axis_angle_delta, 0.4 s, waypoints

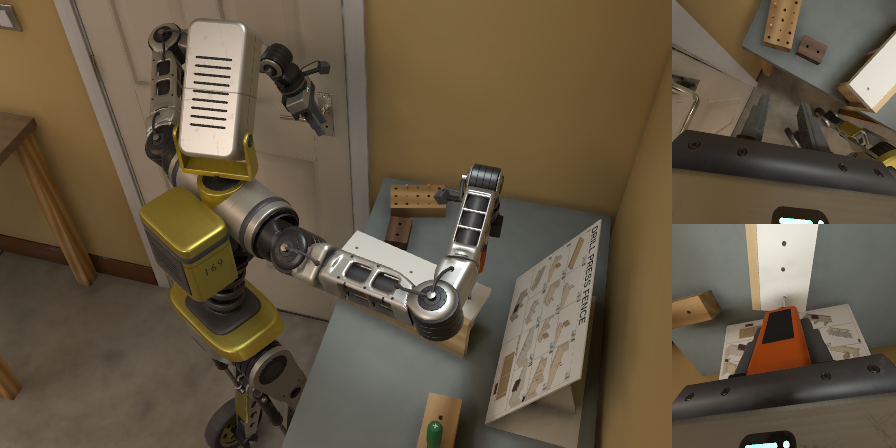R 369 -398 281, -1 -1 -100, 86 50 -1, 42. L 404 127 316, 30 -31 -90, -71 -71 1, 36. Base. Camera -481 -976 1445, 44 53 -73, 73 -68 -5

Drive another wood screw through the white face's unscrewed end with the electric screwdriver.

right position: 0.1 -0.1 -1.8; rotation: 0.52 -0.14 -0.84 1.3; gripper: 3.2
left position: 0.2 -0.2 -0.1; rotation: 0.09 0.98 -0.17 0.4
base: 0.0 0.0 0.0
